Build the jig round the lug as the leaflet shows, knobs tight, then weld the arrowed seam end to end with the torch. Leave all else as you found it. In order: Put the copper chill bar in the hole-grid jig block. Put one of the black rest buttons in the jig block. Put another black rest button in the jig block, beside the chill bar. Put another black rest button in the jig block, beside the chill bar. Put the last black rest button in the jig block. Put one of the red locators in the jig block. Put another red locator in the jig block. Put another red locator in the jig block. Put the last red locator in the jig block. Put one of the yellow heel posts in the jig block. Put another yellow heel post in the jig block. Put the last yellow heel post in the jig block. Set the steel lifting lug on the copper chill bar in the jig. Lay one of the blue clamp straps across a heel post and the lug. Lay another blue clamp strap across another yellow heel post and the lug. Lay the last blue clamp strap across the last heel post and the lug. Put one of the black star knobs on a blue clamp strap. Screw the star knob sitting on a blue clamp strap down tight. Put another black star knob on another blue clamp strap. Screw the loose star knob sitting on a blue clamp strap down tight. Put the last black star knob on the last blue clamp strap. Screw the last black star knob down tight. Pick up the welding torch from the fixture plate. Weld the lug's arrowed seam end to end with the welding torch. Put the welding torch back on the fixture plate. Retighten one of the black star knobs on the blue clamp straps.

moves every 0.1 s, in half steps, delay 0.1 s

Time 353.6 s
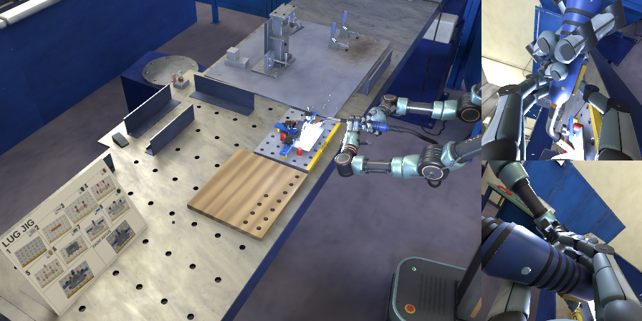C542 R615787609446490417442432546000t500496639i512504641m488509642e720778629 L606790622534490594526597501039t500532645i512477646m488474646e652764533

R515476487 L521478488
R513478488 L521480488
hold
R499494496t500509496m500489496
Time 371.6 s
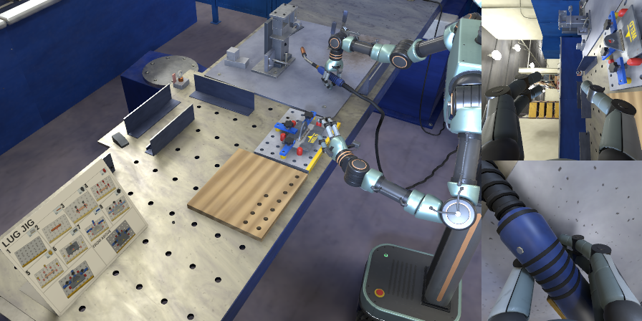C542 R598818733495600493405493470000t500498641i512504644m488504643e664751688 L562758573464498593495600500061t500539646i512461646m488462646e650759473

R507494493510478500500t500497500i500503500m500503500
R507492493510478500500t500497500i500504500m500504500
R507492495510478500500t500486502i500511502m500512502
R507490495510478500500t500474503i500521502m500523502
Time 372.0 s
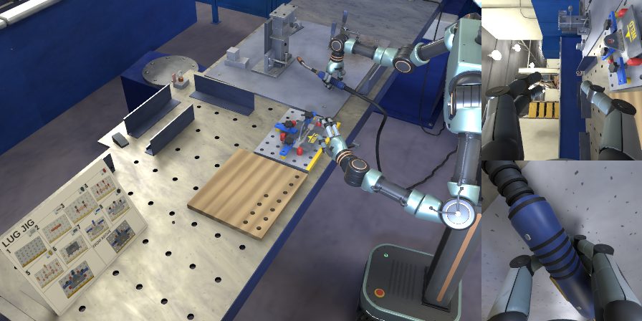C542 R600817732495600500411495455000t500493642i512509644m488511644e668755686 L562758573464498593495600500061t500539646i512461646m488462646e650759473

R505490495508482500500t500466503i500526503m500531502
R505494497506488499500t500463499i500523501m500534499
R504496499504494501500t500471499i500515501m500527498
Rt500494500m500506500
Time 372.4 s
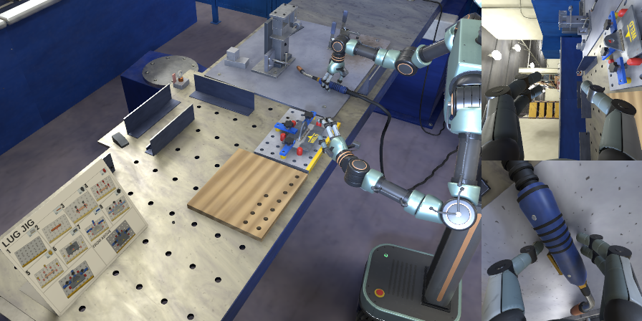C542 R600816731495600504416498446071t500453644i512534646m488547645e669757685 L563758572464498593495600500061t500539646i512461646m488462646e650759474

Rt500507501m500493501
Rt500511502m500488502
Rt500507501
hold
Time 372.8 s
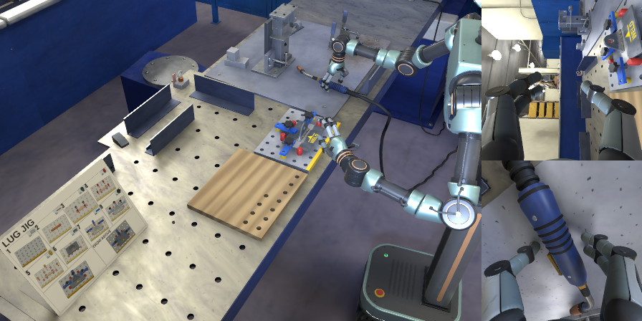C542 R600816731495600504416498446062t500459645i512537647m488540647e670757685 L562758573464498593495600500061t500539646i512461646m488462646e650759474

Rm500498500
hold
hold
hold
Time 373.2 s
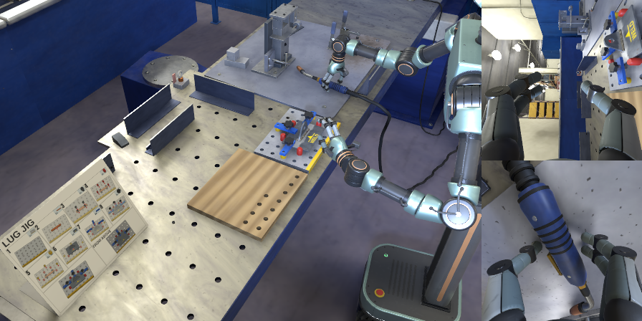C542 R600816731495600504416498446060t500460645i512537647m488538647e670757685 L562758573464498593495600500061t500539646i512461646m488462646e650759474

hold
R502494498
R502476498
R502456500
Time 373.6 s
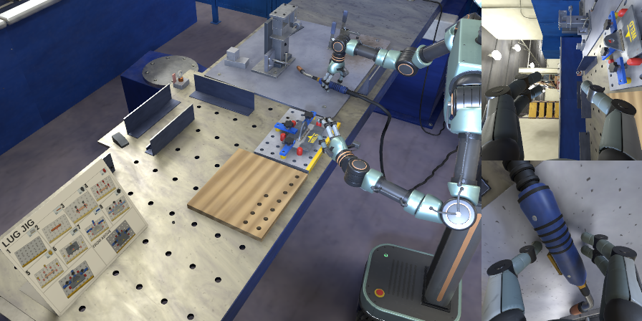C542 R600815731495600504416498446060t500460645i512537647m488538647e670757685 L562758573464498593495600500061t500539646i512461646m488462646e650759474

R502440500
R502432498
R502430498
R500432500
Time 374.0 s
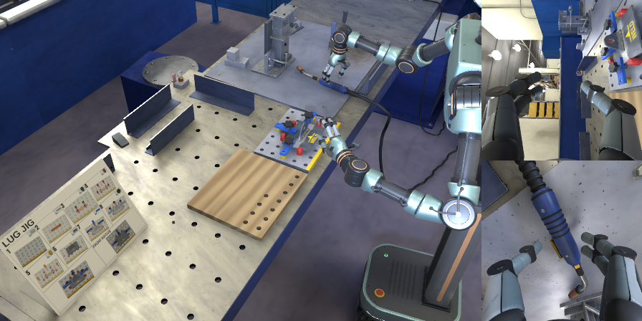C542 R600802731495600504416498446060t500460645i512537647m488538647e670756688 L563758573464498593495600500061t500539646i512461646m488462646e650759474

R500438500
R502448498
R502468498
hold
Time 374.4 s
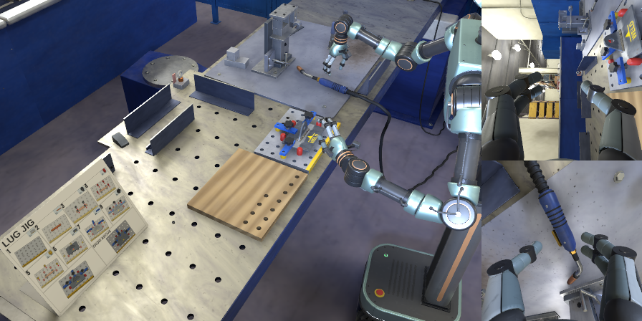C542 R600792731495600504416498446060t500460645i512537647m488538647e670753690 L562758573464498593495600500061t500539646i512461646m488462646e650759474

hold
hold
hold
hold
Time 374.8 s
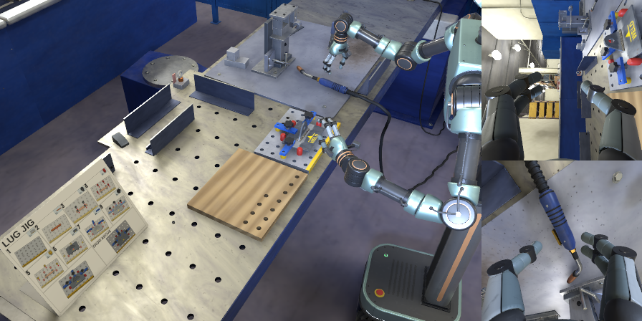C542 R600791731495600504416498446060t500460645i512537647m488538647e669753690 L562758573464498593495600500061t500539646i512461646m488462646e650759474

hold
R494490480500494500500t500502500i500498500m500498500 L498504508491500496500t500498500i500502500m500502500
R484484460500488498500t500510499i500492499m500492499 L492512519479500492500t500490499i500508500m500508500
R473484440500484498500t500504500i500497500m500497500 L486516528472502488500t500497500i500502500m500502500
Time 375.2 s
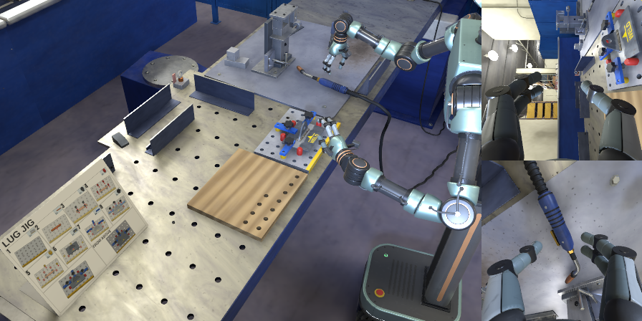C542 R598790727495600504418498442056t500463645i512535647m488536647e667754688 L562759575464506593497600493056t500537645i512463646m488464646e648760475

R467488430498482498500t500512498i500490499m500491499 L482520529470500486500t500489498i500509499m500509499
R462492417498478498500t500497500i500502500m500501500 L479522535464500485500t500503500i500499500m500499500
R456494404500474498500 L478526540458500484500
R454496395500472498500t500494501 L475528542453500480500m500496501
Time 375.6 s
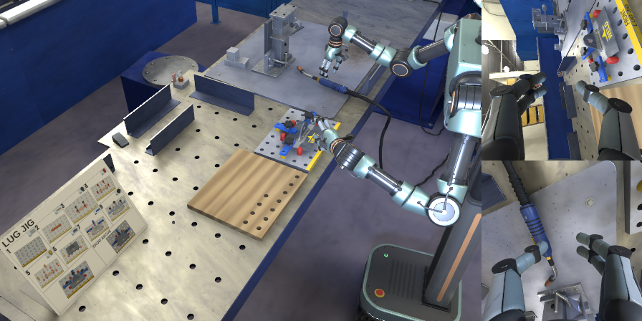C542 R590789711496600503428499430049t500467645i512532646m488533646e660757677 L557765582467532589507595469050t500534645i512467646m488467646e642768490

R450496392502472502500 L475530544451498480500
R449498390503470507500 L473530545451498480500
R452500393503470505500 L475530546453500480500
R451500390500470498500 L476530548453500480500
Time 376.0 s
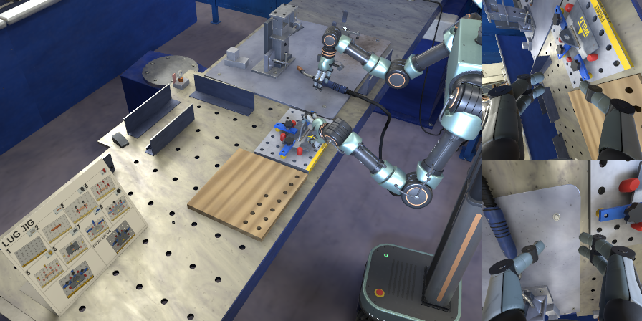C542 R578789688493600504445499417053t500464645i512534646m488534646e652759660 L551772592473563572519577439054t500536645i512465646m488465647e631774521

R451502390496472489500 L476530548451500480500
R450508394495472487500 L476530548451500480500
R453524399496472491500 L476530550451500480500
R463536419497478495500 L476530548455500479500
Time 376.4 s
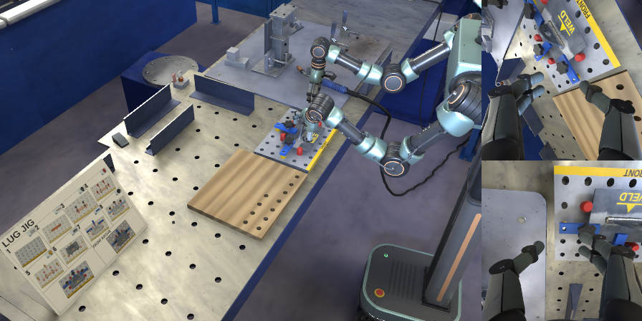C542 R567791666500600500463500407053t500464645i512534646m488534646e642753646 L546780602484587546528549417054t500536645i512465646m488465647e622766550

R482542449496486497500 L476528546460502478500
R493544476495494497500 L479528543462502478500
R500538492498498500500 L482526537464500485500
R502528498501500504500 L485524534465500491500
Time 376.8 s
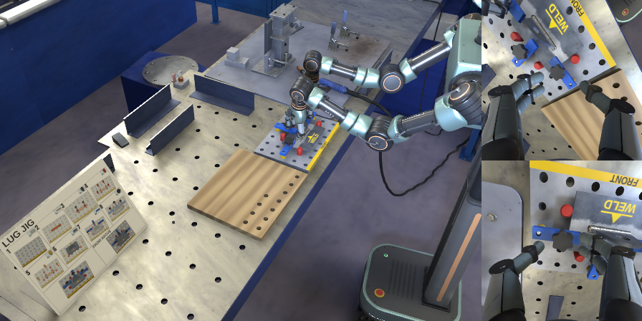C542 R563800659503600498469499405053t500464645i512534646m488534646e640751643 L542786610499598520532519407054t500536645i512465646m488465647e611751565

R504524499503500505500 L486524530468500496500
R504514499504500503500 L489540522476500497500
L493562515484500499500
L498566508492500500500
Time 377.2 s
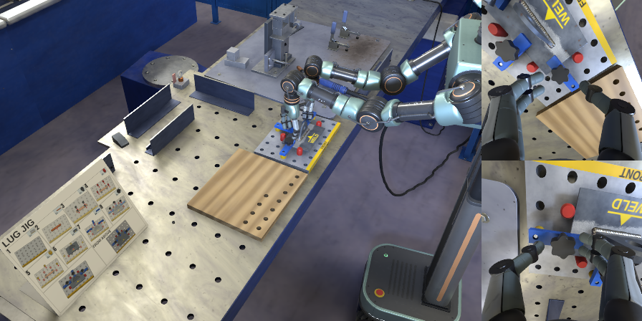C542 R564804659501600500469500405053t500464645i512534646m488534646e641753642 L539796616502600501532500405054t500536645i512465646m488465647e605737571

L502556500497500504500
L505536497
L507514497
hold
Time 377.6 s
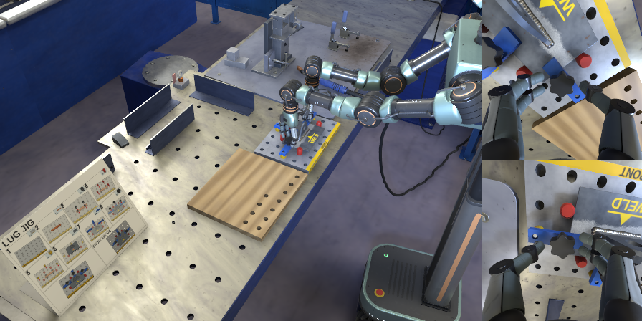C542 R563804659501600500469500405053t500464645i512534646m488534646e641753642 L538804616500600499532499405054t500536645i512465646m488465647e604736571

hold
hold
hold
hold
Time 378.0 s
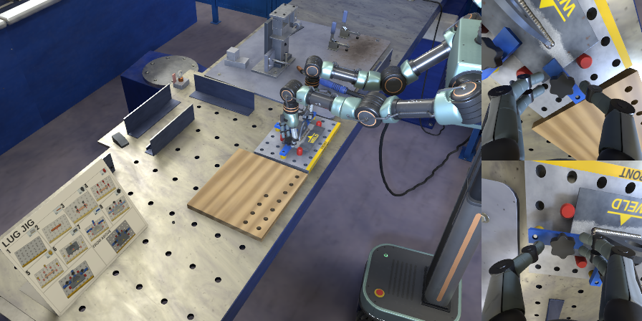C542 R564804659501600500469500405053t500464645i512534646m488534646e641753642 L538804616500600500532500405054t500536645i512465646m488465647e604736571

L506498499
hold
L506496499
hold
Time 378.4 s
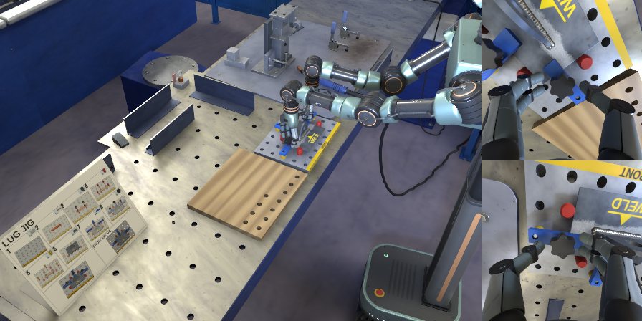C542 R564804659501600500469500405053t500464645i512534646m488534646e641753642 L539804616500600500532500405054t500536645i512465646m488465647e604736571

hold
R500498498t500506500i500495500m500495500
Rt500512500i500488500m500488500
Rt500512500
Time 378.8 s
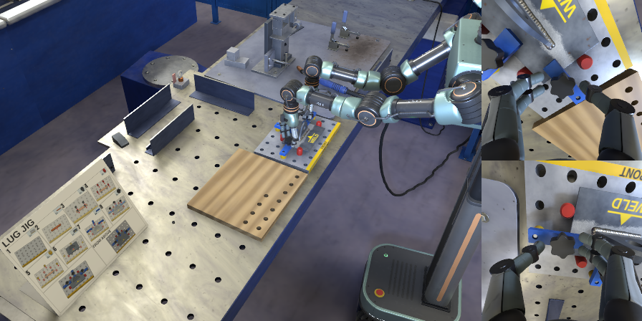C542 R563804659501600500469500405045t500469646i512531646m488531646e641752642 L539804617500600500532500405054t500536645i512465646m488465647e604736571

Rt500511500i500489500m500489500
Rt500506498i500497499m500496499
Rt500514495i500490497m500490497
R502498500t500523490i500483494m500483494
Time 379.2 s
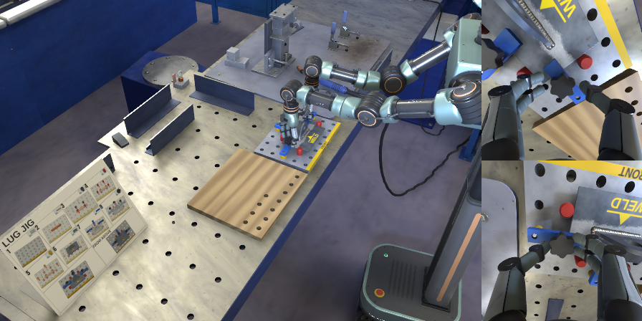C542 R563804659501600500469500405032t500475645i512525646m488525646e641752642 L539804616500600500532500405054t500536645i512465646m488465647e604736571

Rt500524489i500481493m500481493
Rt500526489i500479493m500479493
R502496498500504502500
R502496498500524502500
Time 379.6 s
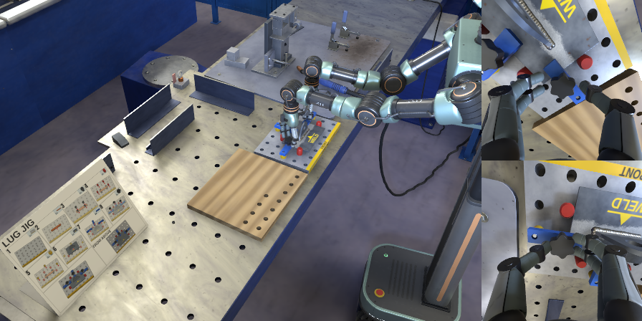C542 R563804659500600500468500405030t500477645i512524646m488524646e641753642 L539804617500600500532500405054t500536645i512465646m488465647e604736572

R500496498500546500500t500525490
R502496498500556500500
R502496498500560500500
R502496498500558500500
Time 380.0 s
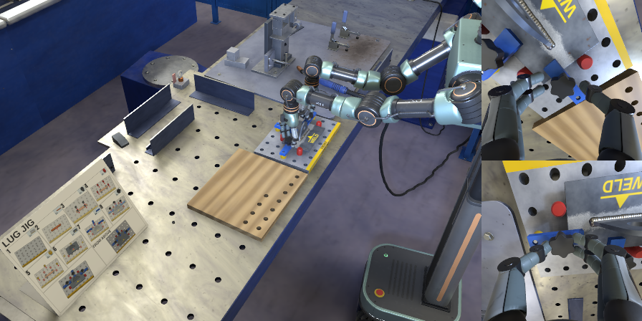C542 R563804660500600500437500422028t500477645i512523646m488521646e641752642 L539804617500600500532499405054t500536645i512465646m488465647e604736572

R505496495500558500500
R505496493500560500500m500485494
R505496493500558500500
R505496493500546500500
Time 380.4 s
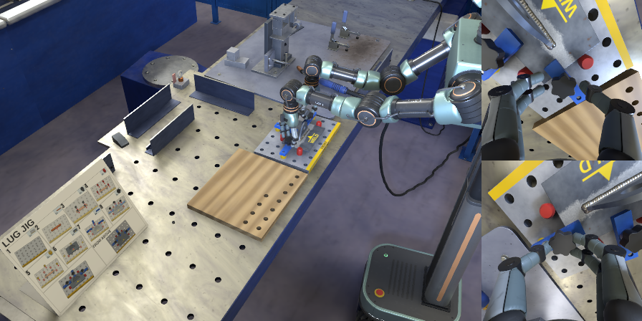C542 R563804660500600500412500453027t500478645i512523646m488519645e641753642 L539804617500600499532499405054t500536645i512465646m488465647e604736572

R506496491500532498500
R504496491500526498500
R503496496500500500500m500487496
hold
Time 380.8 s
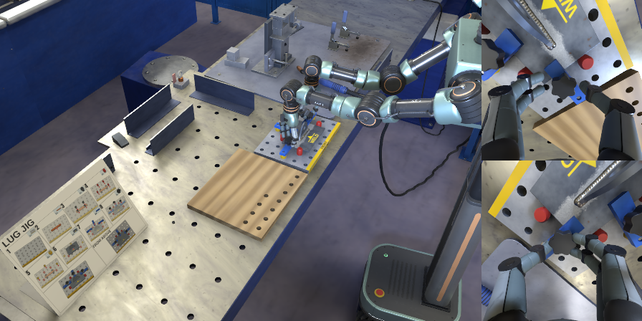C542 R563804660500600500407500464026t500478645i512523646m488519645e641752642 L539804617500600499532499405054t500536645i512465646m488465647e604736572

hold
hold
hold
Li500501500m500501500
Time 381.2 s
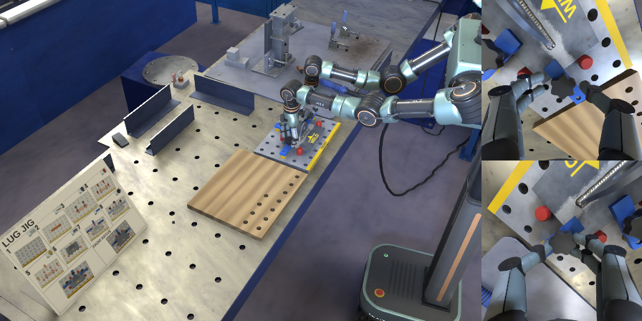C542 R563804660500600500408500462026t500478645i512524646m488519645e641752643 L539804617500600500532499405054t500536645i512465646m488465647e604736572

Lt500491500i500509500m500509500
L504496493t500488500i500512500m500512500
Lt500488500i500512500m500512500
Lt500498500i500501500m500501500
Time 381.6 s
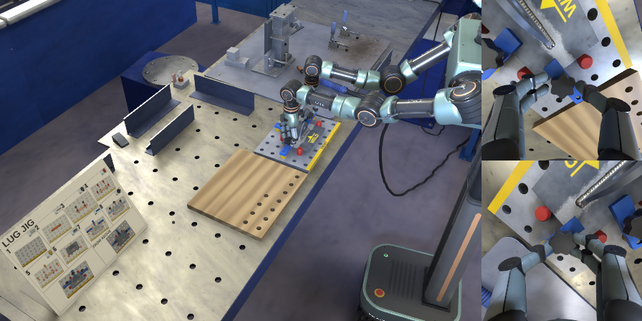C542 R563804660500600500408500462026t500478645i512524646m488519645e641752643 L538804616500600499532499405035t500527645i512475646m488475647e604736571

Lt500495498i500503499m500504498
Lt500485495i500510497m500511496
Lt500475490i500518494m500519493
Lt500476490i500517494m500519494
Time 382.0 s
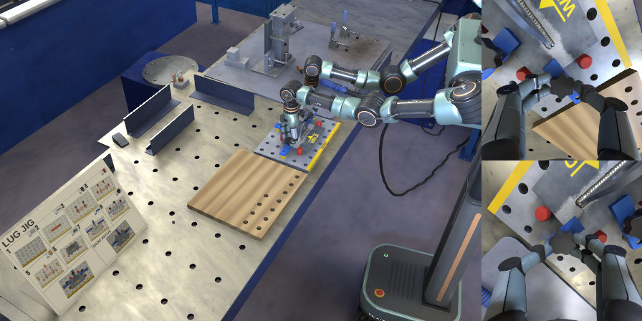C542 R563804660500600500408500462026t500478645i512524646m488519645e641752643 L539804616500600499532499405031t500525645i512477646m488477646e604737571

Lt500475490i500518494m500520494
L505496497500504500500
L505496497500522500500
L505496497500544500500
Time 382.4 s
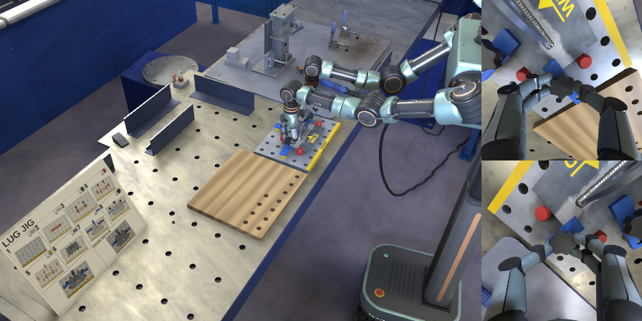C542 R563804660500600500408500462026t500478645i512524646m488519645e641752643 L539804616501600499526499403030t500524644i512478645m488478646e604736571

L505496497500556500500t500478491i500515495m500517494
L500496498502560500500t500475490i500514495m500519493
L498496498502560500500i500511496
L496496497502560502500t500476490i500509497
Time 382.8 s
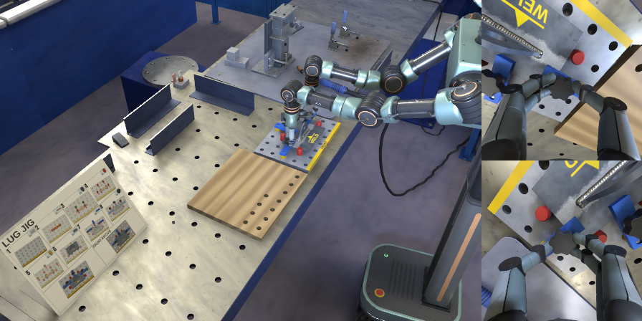C542 R563804660500600500408500462026t500478645i512524646m488519645e641752643 L540804616501600499487500401026t500524644i512484644m488478646e604737571

L496496499502546502500
R500498498500500500500 L502498498500490500500
hold
Rt500522490i500479492m500489496
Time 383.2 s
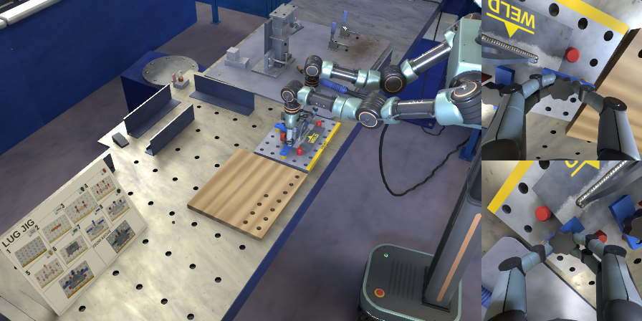C542 R563804660499600500408500461026t500478645i512524646m488519645e641752643 L540804616501600499484499401026t500523644i512484644m488477646e605737571

hold
hold
L502498498500516500500m500521492
L502498498500532500500
